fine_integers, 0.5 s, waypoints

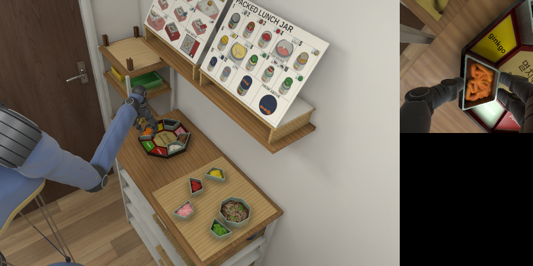R 845 -62 48, 1 0 -100, 28 -96 0, 54, tips 0 -14 178, 15 63 178, -15 63 178. Base. Camera -258 -966 1369, 65 32 -69, 48 -88 4
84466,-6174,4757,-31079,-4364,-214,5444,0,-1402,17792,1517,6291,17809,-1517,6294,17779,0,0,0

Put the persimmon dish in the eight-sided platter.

84310,-6400,6537,-31047,-4373,-184,7201,0,-2719,17720,1517,7251,17800,-1517,7252,17770,10,4,-1
